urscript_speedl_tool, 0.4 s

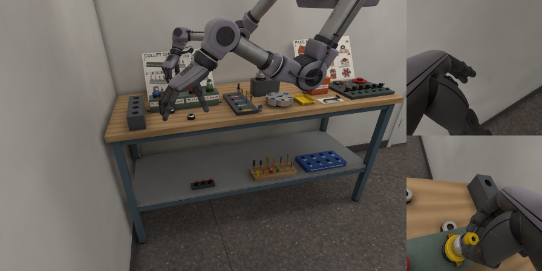R -180 382 1283, 1 100 2, -56 2 -83, 18, tips 15 30 124, 22 62 125, 5 62 125, -12 43 56, -28 40 51. L -64 272 625, 0 100 0, 99 0 17, 96, tips 15 12 123, 26 -105 124, 5 -106 125, -16 -106 122, -40 -102 103. Base. Camera 1357, -2 49 87, 100 5 0

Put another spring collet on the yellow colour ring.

speedl(in_tool([0.000, 0.000, 0.016, 0.00, 0.00, 0.00]), a=5) # right
rq_move(248) # right
set_thumb([0.000, 0.000, 0.000]) # right
set_index([0.000, 0.000, 0.000]) # right
set_middle([0.000, 0.000, 0.000]) # right
set_ring([0.000, 0.000, 0.000]) # right
set_little([0.000, 0.000, 0.000]) # right
speedl(in_tool([0.000, 0.000, 0.000, 0.00, 0.00, 0.00]), a=5) # left
rq_move(0) # left
set_thumb([0.000, 0.000, 0.000]) # left
set_index([0.000, 0.000, 0.000]) # left
set_middle([0.000, 0.000, 0.000]) # left
set_ring([0.000, 0.000, 0.000]) # left
set_little([0.000, 0.000, 0.000]) # left
set_base([0.000, 0.000, 0.000])
